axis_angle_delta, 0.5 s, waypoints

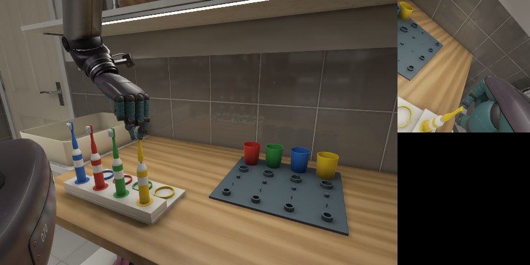R 307 242 206, 0 -10 -99, 50 -86 8, 0, tips 15 38 124, 16 55 125, 7 45 62, -11 43 56, -22 42 51. Base. Camera 196 -241 351, 46 84 -29, 87 -49 -3

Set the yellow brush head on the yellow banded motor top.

position: 0.0 0.0 -0.1; rotation: 0.70 0.65 0.28 0.1; gripper: 1.6; thumb: 0.0 -1.6 0.0; index: -0.1 1.7 0.0; middle: 0.0 -0.2 0.3; ring: 0.1 -0.2 0.3; little: 0.0 -0.2 0.2
base: 0.0 0.0 0.0
